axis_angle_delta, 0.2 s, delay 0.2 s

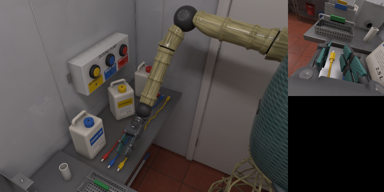R 665 185 80, -3 92 -38, 100 1 -6, 34. Camera 292 674 898, 37 -69 -63, -88 -48 0

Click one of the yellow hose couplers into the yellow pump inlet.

position: 0.0 0.2 -0.4
